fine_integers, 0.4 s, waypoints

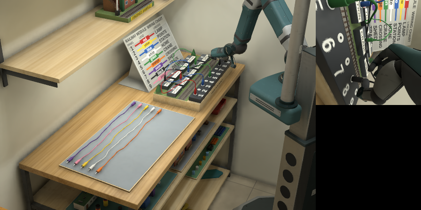R 628 -57 921, 44 -51 -74, 81 59 7, 11, tips 18 28 106, 18 65 108, 6 43 75. Base. Camera -1199 1541 2102, 71 -47 -52, -55 -84 0
62778,-5703,92057,11352,21480,-3474,1091,1765,2841,10637,1766,6545,10757,603,4320,7525,0,0,0

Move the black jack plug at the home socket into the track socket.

60560,2205,101750,13227,22204,-1000,1125,1758,2788,10694,1782,6486,10728,653,4396,7498,-2,1,-4
